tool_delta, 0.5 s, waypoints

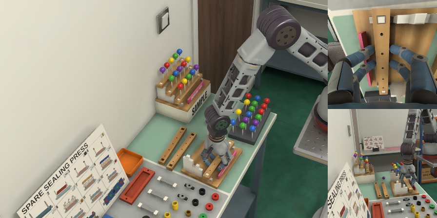R 120 1310 1091, 0 100 2, -83 -1 55, 29, tips 19 -22 146, 18 23 146, -18 23 146, -18 -22 146. Base. Camera 1350, -4 68 73, 100 7 0

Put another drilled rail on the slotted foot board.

R502530467500501499501t500499500i500500500m500501500r500499500
